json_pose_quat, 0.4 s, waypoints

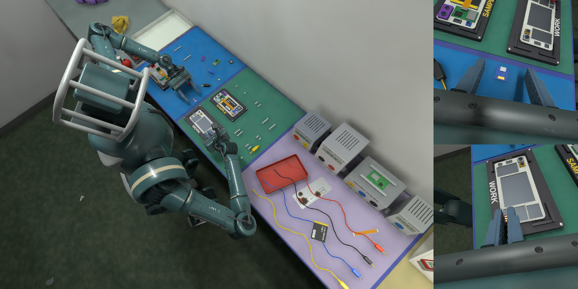R 286 15 37, -16 80 -57, 98 20 1, 7. L 313 254 38, 21 -74 -64, -96 -28 0, 63. Base. Camera 199 -543 1110, 8 41 -91, 88 -45 -12
{"right": {"position": [0.286, 0.015, 0.037], "rotation": [0.355, -0.562, -0.687, -0.294], "gripper": 0.007}, "left": {"position": [0.313, 0.254, 0.038], "rotation": [0.255, 0.725, -0.543, 0.339], "gripper": 0.063}, "base": [0.000, 0.000, 0.000]}

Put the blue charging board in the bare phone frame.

{"right": {"position": [0.286, 0.015, 0.035], "rotation": [0.355, -0.562, -0.686, -0.294], "gripper": 0.004}, "left": {"position": [0.315, 0.253, 0.028], "rotation": [0.262, 0.714, -0.557, 0.334], "gripper": 0.031}}
